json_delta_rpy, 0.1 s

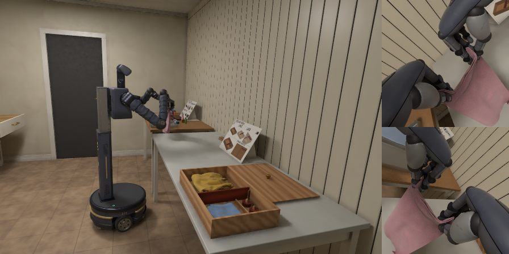R 494 -70 303, 16 14 -98, 75 62 21, 0, tips 13 39 123, 21 49 125, 4 49 126, -12 47 122, -28 49 109. L 480 22 302, 19 -8 -98, -90 37 -21, 0, tips 12 -43 125, 21 -53 127, 3 -53 128, -13 -47 121, -28 -49 109. Base. Camera -378 -2128 605, 47 86 -21, 88 -47 4

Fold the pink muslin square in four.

{}
